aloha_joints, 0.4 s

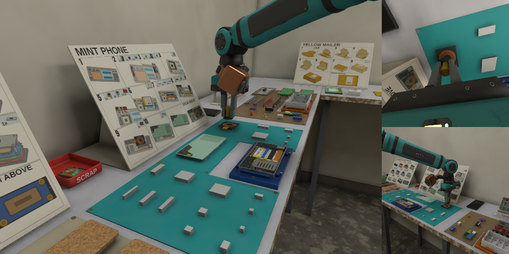R joints 31 14 94 0 71 -121, 682 -376 48, 0 0 -100, -100 0 0, 18. Camera 406 419 275, 44 -84 -31, -89 -46 0
[0.544, 0.244, 1.646, -0.004, 1.245, -2.110, 0.17]

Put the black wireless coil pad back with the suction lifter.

[0.540, 0.252, 1.664, -0.003, 1.219, -2.107, 0.08]
